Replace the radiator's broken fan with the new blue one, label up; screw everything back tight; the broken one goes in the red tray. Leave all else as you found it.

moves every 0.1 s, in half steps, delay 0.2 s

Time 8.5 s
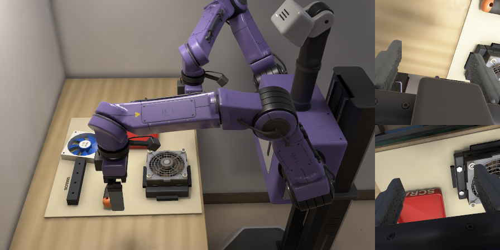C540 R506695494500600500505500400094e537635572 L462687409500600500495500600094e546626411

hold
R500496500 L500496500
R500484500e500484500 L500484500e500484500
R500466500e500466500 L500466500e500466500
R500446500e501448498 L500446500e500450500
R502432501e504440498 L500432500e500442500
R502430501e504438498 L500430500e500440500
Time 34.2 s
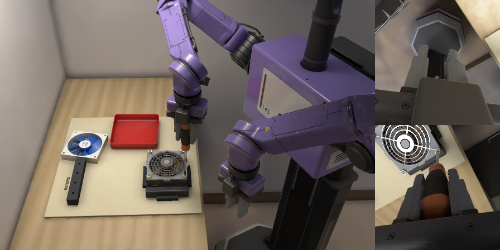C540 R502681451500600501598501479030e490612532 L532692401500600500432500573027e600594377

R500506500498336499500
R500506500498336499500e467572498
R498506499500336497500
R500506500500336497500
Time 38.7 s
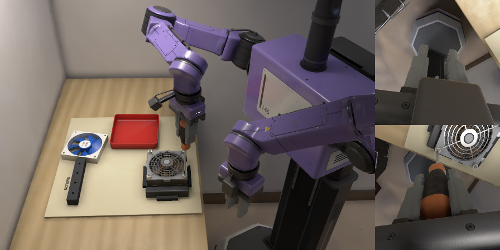C540 R501680451499600500449500586030e480634531 L532692401500600500432500573027e601594377

R502498501500662500500
R500500500500662500500e529442503
R500500500500662500500
R500500500500662500500e534440500
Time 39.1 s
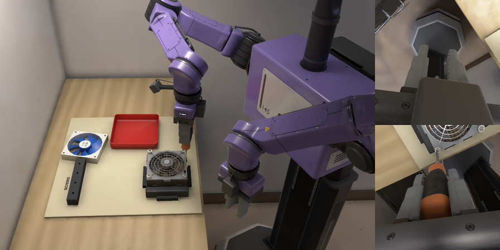C540 R502680451499600500531500595030e483624533 L532692401500600500432500573027e600594377

R500498500500662500500
R500500500500656500500e537442497
R500506500500616500500
R499512502500562500500
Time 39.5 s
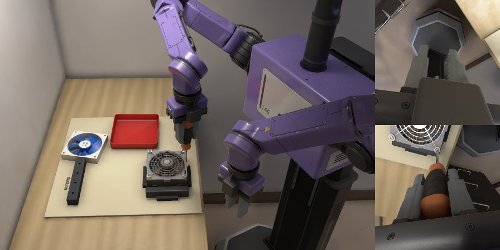C540 R502680451500600501592500539030e489615533 L532692401500600500432500573027e600594377

R499512502500480500500
R500508500501414498500e473538501
R500506500501368498500e463558500
R500506500501346498500
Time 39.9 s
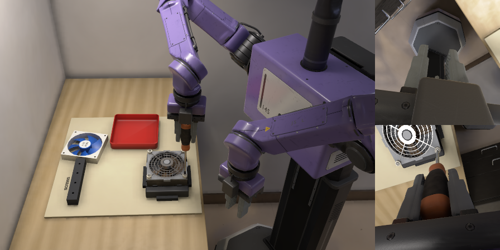C540 R501681451499600501600501494030e492610533 L532692401500600500432500573027e600594377

R499506502501338498500e462568502
R499506502500336500500
R499506502500334500500e466570500
R499506502500334500500
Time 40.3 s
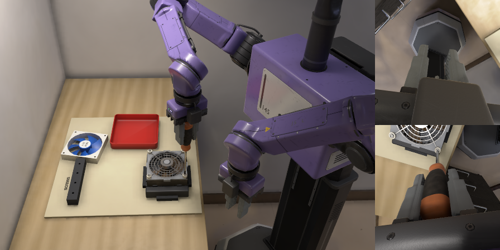C540 R501681451499600501580500561030e487618533 L532692401500600500432500573027e600594377

R499506502500334500500e471570497
R497506500500336500500
R497506500500336500500e477570493
R497506500500334500500
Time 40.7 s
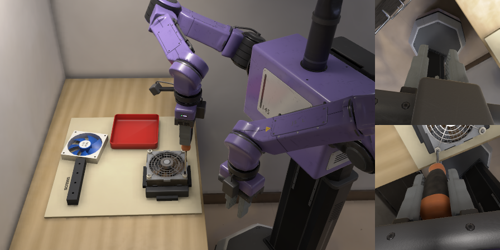C540 R502680451499600500506500600030e482627532 L533692401500600500432500573027e601594377

R497506500498334499500e482574490
R497506500498334499500
R498506499498334499500e486572488
R500506500498334499500
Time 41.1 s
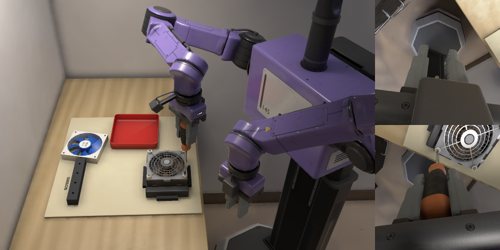C540 R502680451499600500429499570030e479637531 L533692401500600500432500573027e600594377

R500506500498334499500e490578484
R500506500498336499500
R500506500498336499500
R500506500498336499500e500574479
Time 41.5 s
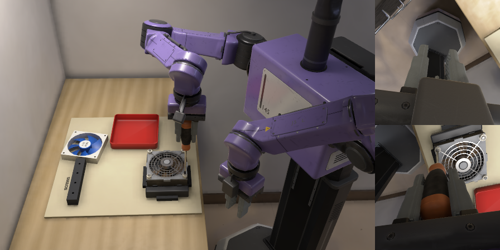C540 R502680451499600500400499492030e477646529 L532692401500600500432500573027e601594377

R500506500498334496500
R500504500498342496500e504574477
R498498499498382496500
R501492498497436497500
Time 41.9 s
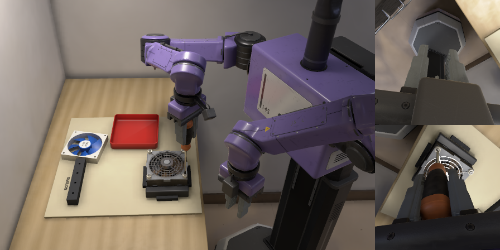C540 R502680451499600501440500420030e477655525 L532692401500600500432500573027e600594377

R501492498497516497500
R503492500498582499500e498474512
R501494498498630499500e497462519
R500498500500652500500
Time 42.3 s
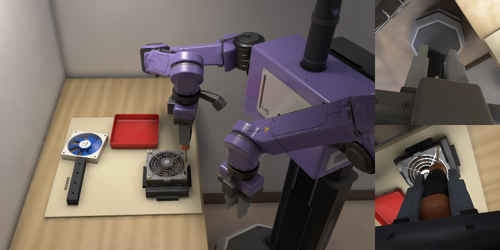C540 R501680451500600501482501402030e477660523 L532692401500600500432500573027e601594377

R498498499499658502500
R497498500499660502500
R500498500499662502500e504436527
R500498500500662500500
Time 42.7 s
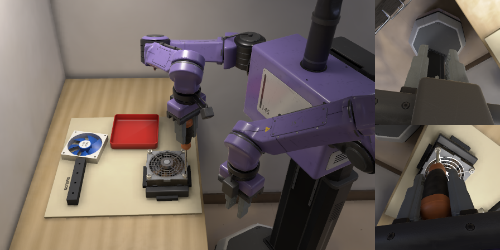C540 R502679451501600500422500438030e477654526 L532692401500600500432500573027e601594377

R500500500500662500500e509438518
R500500500500662500500
R499500502500662500500e514438514
R500498500500662500500
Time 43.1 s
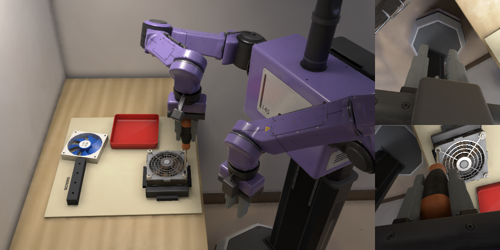C540 R502679451500600500402500518030e478643529 L532692401500600500432500573027e600594377

R500498500500662500500e518438513
R500498500500662500500
R500498500500662500500e522440508
R500498500500662500500
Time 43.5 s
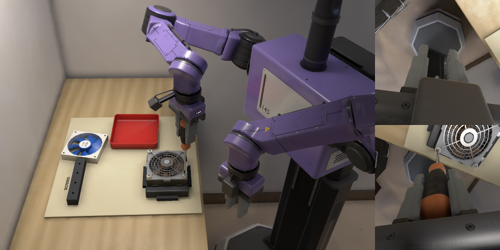C540 R501679451499600500449500586030e480633532 L532692401500600500432500573027e600594377

R500498500500662500500e527440505
R499498502502662501500
R500498500502662501500e531440500
R502498501500662500500
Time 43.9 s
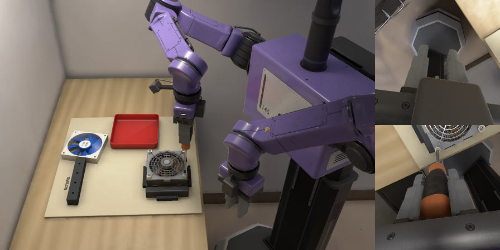C540 R501679451500600500531500595030e484624533 L532692401500600500432500573027e600594377

R502500501500662500500e537440500
R500500500500654500500
R500506500500616500500
R500512500500562500500e512482495
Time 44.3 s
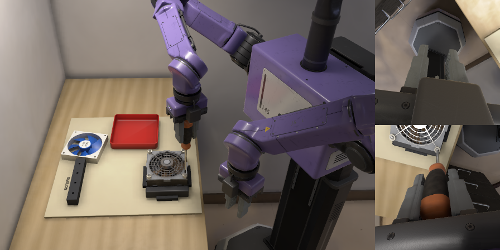C540 R501679451500600501592500539030e489614533 L532692401500600500432500573027e600594377

R500512500500482500500e488516498
R500512500500414500500e470544501
R499512502500366500500e461560503
R497512500501346498500e458568504
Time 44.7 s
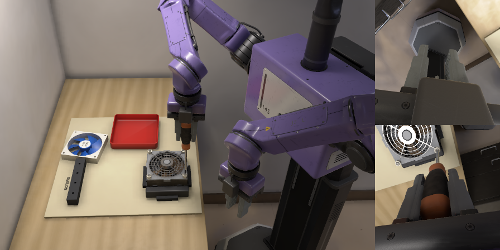C540 R502680451500600501600501493030e492609532 L533692401500600500432500573027e600594377

R496512502498338499500e461570503
R496512502500344500500e463568500
R496512502500382500500
R497512500500428500500
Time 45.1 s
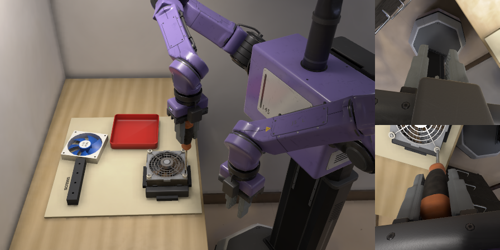C540 R502680451499600501580500560030e487617533 L533692401500600500432500573027e600594377

hold
hold
hold
hold
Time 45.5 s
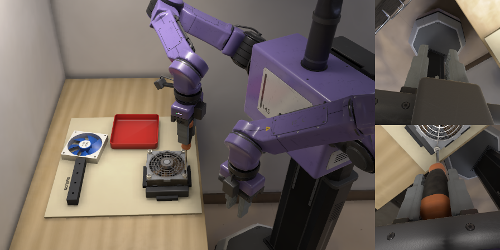C540 R502680451499600500541500591030e484623533 L533692401500600500432500573027e600594377

R499506502500450500500
R499506502500402500500e484540497
R499506502500360500500
R499506502500342500500e477566493
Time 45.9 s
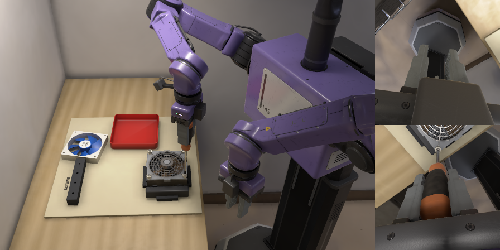C540 R502680451499600500537500593030e484624533 L533692401500600500432500573027e600594377

R499506502500336500500
R499506502500336500500e478572492
R497504500500336500500
R497504500499336502500
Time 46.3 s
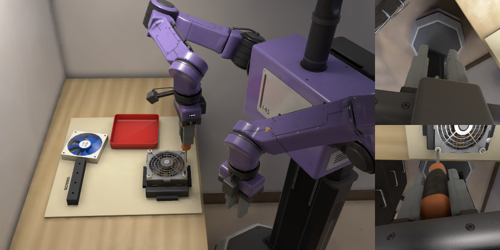C540 R502680451499600500464500593030e481632532 L532692401500600500432500573027e601594377

R497504500497334500500e486572488
R497504500497334500500
R498504499497334500500e491576479
R498504499498334499500
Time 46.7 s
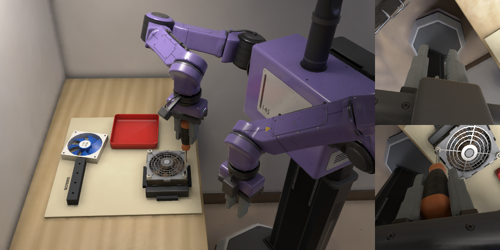C540 R502680451500600500406500534030e478641530 L532692401500600500432500573027e601594377

R498504499498336499500
R498504499497336497500e498574480
R500504500497336497500
R500504500497342497500e505578473
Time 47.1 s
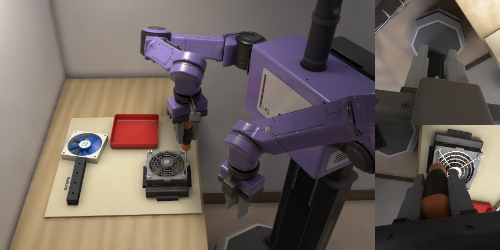C540 R502680451500600501413500451030e477650527 L532692401500600500432500573027e600594377

R500498500497382497500
R501492498497436497500
R501490498497516497500
R501490498498582499500
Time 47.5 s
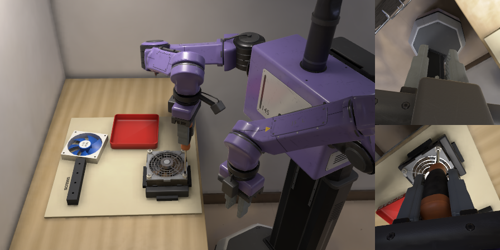C540 R501680451499600501475501403030e477660523 L532692401500600500432500573027e601594377

R501494498498630499500e497458519
R498498499500652500500
R497498500500660500500
R497498500499662502500e502438525
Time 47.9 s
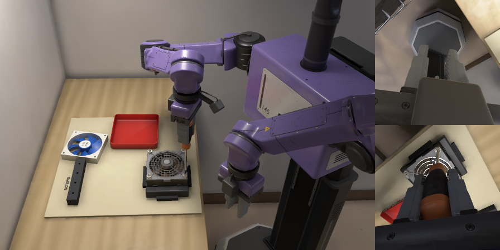C540 R502679451501600500454500411030e477657524 L532692401500600500432500573027e600594377

R500498500499662502500
R500498500499662502500
R500500500500662500500e510436516
R500498500500662500500
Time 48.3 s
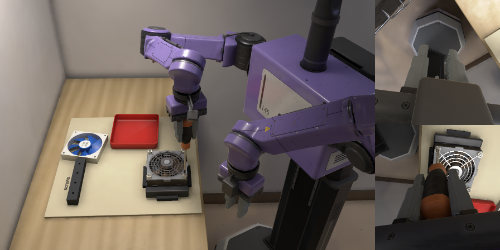C540 R501679451500600500403500476030e477648528 L532692401500600500432500573027e601594377

R500500500500662500500e513440516
R500498500500662500500
R499498502500662500500e518438513
R500498500500662500500
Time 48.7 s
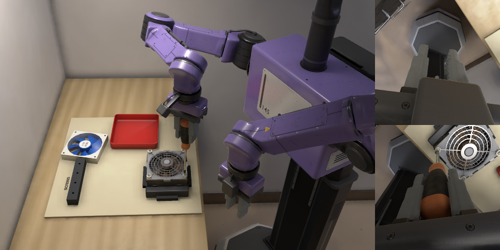C540 R501679451500600500418500557030e479638531 L532692401500600500432500573027e600594377

R500498500500662500500e522440508
R500500500500662500500
R500500500500662500500e527440505
R500498500502662501500
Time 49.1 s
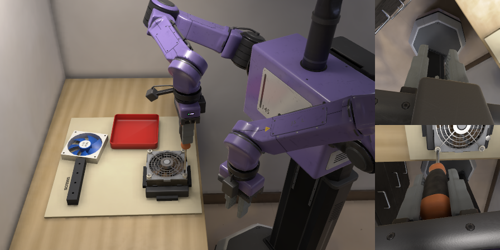C540 R501679451499600500489500599030e482628532 L532692401500600500432500573027e600594377

R500498500500662500500e533438502
R502498501500662500500
R502498501500662500500e537442500
R502500501500654500500
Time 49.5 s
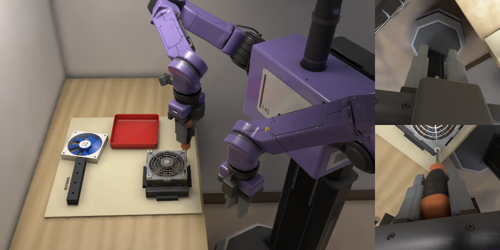C540 R501679451500600501568500573030e486619533 L532692401500600500432500573027e600594377

R500506500500614500500
R499512502500560500500
R500512500500482500500e490514497
R499510502500416500500e472540500
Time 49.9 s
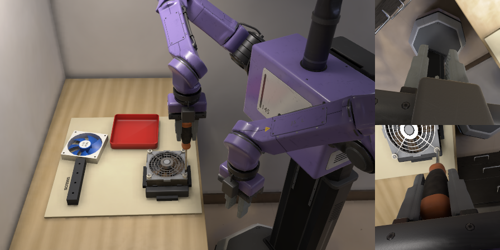C540 R502679451500600501600500501030e492610533 L532692401500600500432500573027e600594377

R499510502501368498500e460558500
R499508502501346498500e459566502
R499506502501338498500e460568500
R500506503501336498500
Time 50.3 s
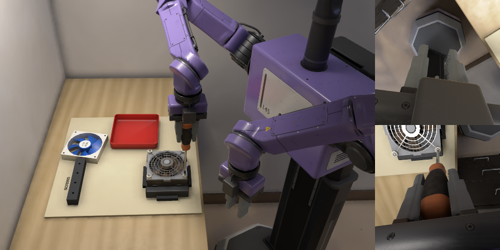C540 R501680451499600500597501523030e490613533 L533692401500600500432500573027e600594377

R499506502500334500500e467568496
R499506502500334500500
R499506502500334500500e472570492
R499504502500334500500
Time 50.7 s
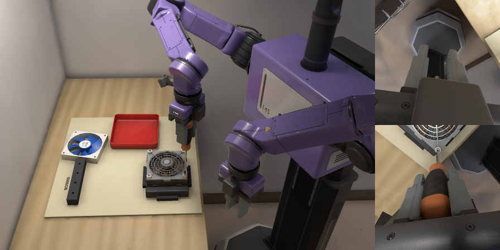C540 R502680451499600500548500588030e485622533 L533692401500600500432500573027e600594377

R499504502500334500500e477570491
R499504502500334500500
R499504502500336500500e481572489
R497504500500336500500
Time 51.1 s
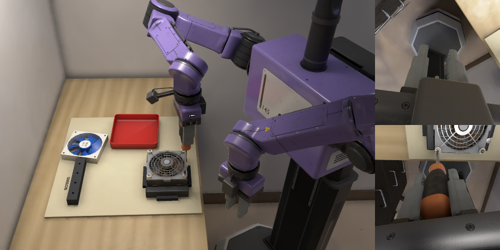C540 R502680451499600500464500593030e481631532 L532692401500600500432500573027e600594377

R498504499498336499500
R498504499498334499500e489570485
R500504500497334500500
R500504500497334500500e493578481
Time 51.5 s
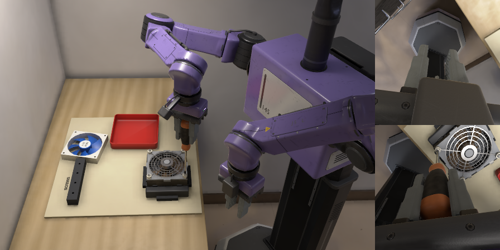C540 R502680451500600500406500534030e478641530 L532692401500600500432500573027e600594377

R500504500497336497500
R498504499497336497500
R498504499497336497500
R498502499497344497500e505572473
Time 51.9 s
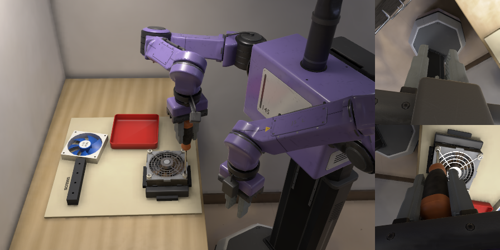C540 R502680451500600501413500451030e477651527 L532692401500600500432500573027e600594377

R500496500497382497500
R501490498498436499500
R501490498498518499500
R501492498498588499500
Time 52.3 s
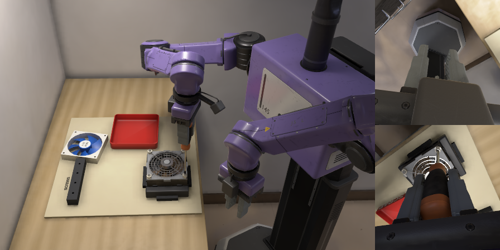C540 R501680451500600501475501403030e477659523 L532692401500600500432500573027e600594377

R500496500500638500500e496452523
R500498500500660500500
R498498499499666502500e501442524
R498498499499668502500
